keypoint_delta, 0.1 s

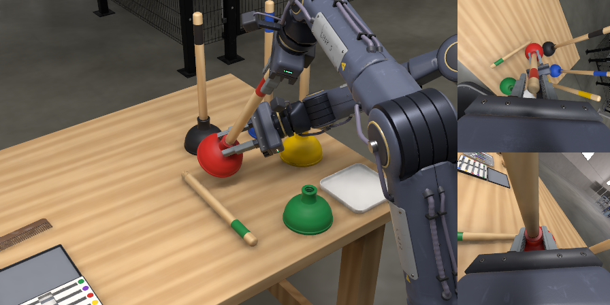R -27 742 1140, -94 34 -6, -24 -55 80, 32. L 61 520 1018, -32 83 46, 13 -44 89, 32. Camera 869, -2 56 83, 100 3 0

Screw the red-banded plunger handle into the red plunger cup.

R500500500498494508503505492 L500501500474493493526505508
